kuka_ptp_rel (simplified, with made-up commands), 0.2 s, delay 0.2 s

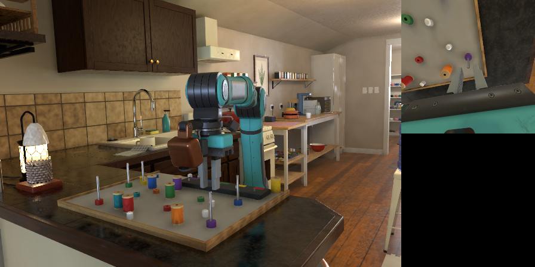R joints -41 12 77 1 90 18, 596 497 120, 0 0 -100, -39 92 0, 24. Camera 1010 1173 337, -50 -86 -12, -86 51 -4

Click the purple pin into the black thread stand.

PTP_REL {A1 -0.02, A2 0.01, A3 2.58, A4 0.00, A5 -2.58, A6 -0.05}
